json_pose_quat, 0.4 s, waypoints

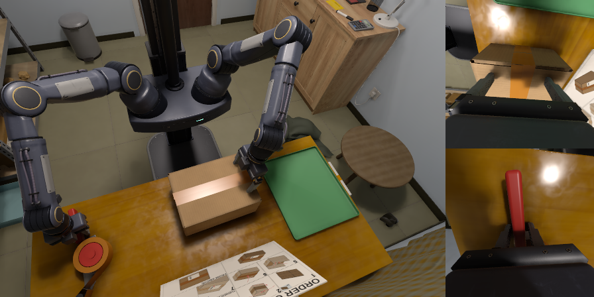R 507 -478 22, 0 0 -100, -18 98 0, 36. L 517 119 138, 1 -22 -98, 100 3 0, 110. Base. Camera 822 -126 918, -47 23 -85, 34 94 7
{"right": {"position": [0.507, -0.478, 0.022], "rotation": [0.001, -0.090, 0.996, -0.002], "gripper": 0.036}, "left": {"position": [0.517, 0.119, 0.138], "rotation": [0.080, 0.691, 0.714, -0.077], "gripper": 0.110}, "base": [0.000, 0.000, 0.000]}

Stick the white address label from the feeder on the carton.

{"right": {"position": [0.517, -0.468, 0.083], "rotation": [0.022, -0.087, 0.996, 0.007]}, "left": {"position": [0.517, 0.119, 0.132], "rotation": [0.082, 0.692, 0.713, -0.076]}}
